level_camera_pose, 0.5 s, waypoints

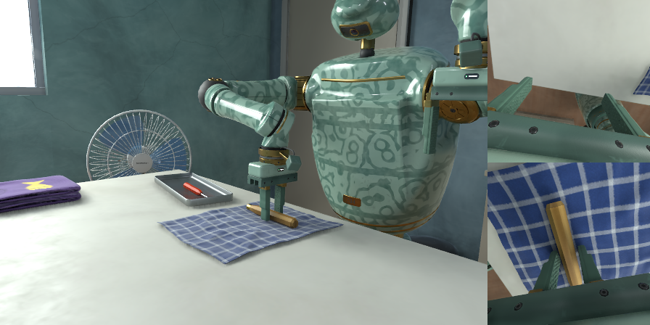R 68 270 843, -1 100 0, -78 0 -62, 30. L 335 80 558, 0 100 0, -61 0 79, 110. Base. Camera 288, 0 18 98, 100 -1 0
R517568461499600500422500438030 L584520389500600500439500579110 B500500500

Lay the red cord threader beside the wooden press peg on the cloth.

R512558466499600500421500438030 B500501500
